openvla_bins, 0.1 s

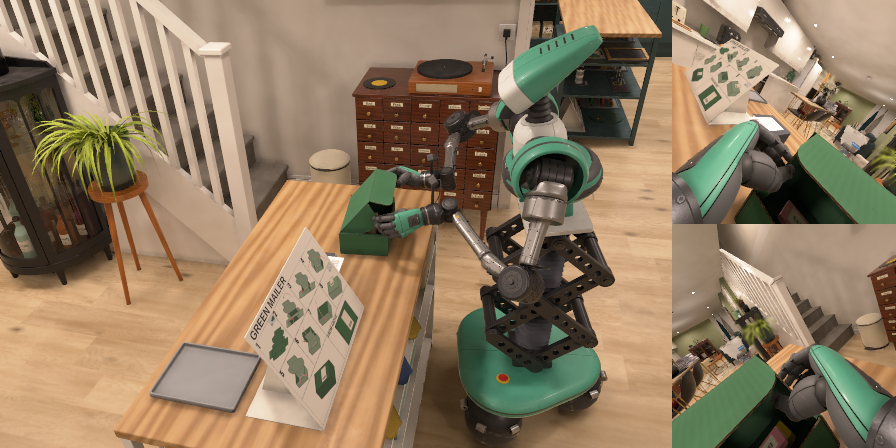R 160 -133 1922, -88 47 0, -33 -62 71, 19, tips 16 32 124, 21 66 125, 4 65 125, -12 62 121, -28 64 109. L 131 -14 1742, -77 3 64, 59 -34 73, 0, tips 16 -39 124, 21 -56 126, 3 -52 125, -12 -46 121, -27 -49 109. Base. Camera 1884, -6 -83 -55

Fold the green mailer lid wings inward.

128 127 128 128 128 128 48 127 127 128 128 128 128 128 129 128 128 129 128 128 128 128 128 128 128 128 128 128 0 128 128 128 128 128 128 128 128 128 128 128 128 128 128 128 128 128 128
